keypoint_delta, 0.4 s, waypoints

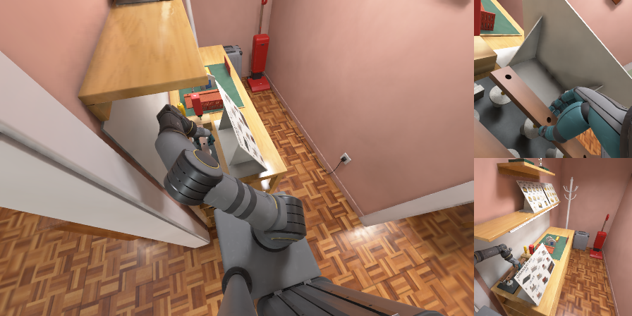R -148 570 436, -12 99 -2, 94 12 31, 27, tips 13 20 105, 17 59 105, 4 60 105. Base. Head -15 58. Camera 715, 0 85 53, 100 0 0

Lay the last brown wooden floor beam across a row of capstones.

R501516501513502502486499491t501515496i500491498m499495499 B500500500
